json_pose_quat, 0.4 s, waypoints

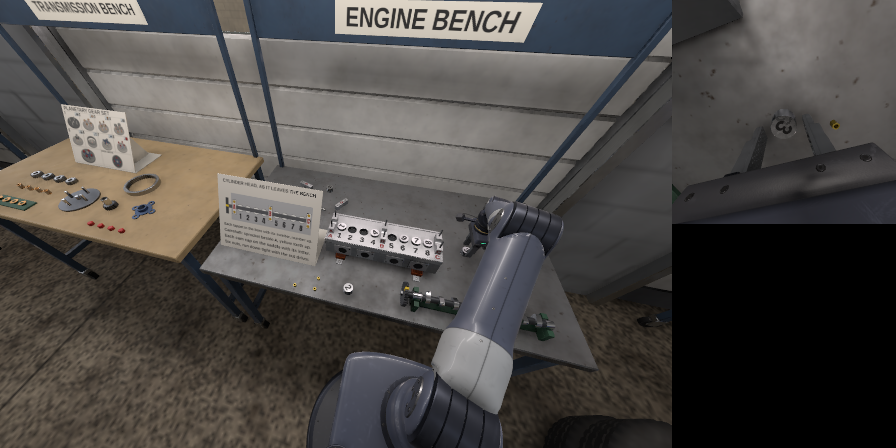R 655 -213 37, 0 0 -100, 100 -1 0, 51. Base. Head 14 48. Camera 18 172 777, 64 16 -75, 25 -97 0
{"arm": {"position": [0.655, -0.213, 0.037], "rotation": [0.002, -0.710, -0.704, 0.000], "gripper": 0.051}, "base": [0.000, 0.000, 0.000], "head": [0.249, 0.846]}

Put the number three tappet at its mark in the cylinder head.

{"arm": {"position": [0.654, -0.213, 0.030], "rotation": [0.001, -0.710, -0.704, 0.001]}}
